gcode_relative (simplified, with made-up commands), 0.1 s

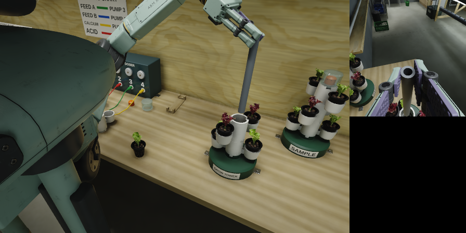R 573 -355 459, -36 -79 -50, -91 42 0, 20. Base. Camera -35 -355 606, 77 28 -57, 33 -94 -1

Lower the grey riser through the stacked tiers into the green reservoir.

G91 G1 X-0.1 Y0.0 Z-4.8 A0.0 B0.0 C0.0 S0.0
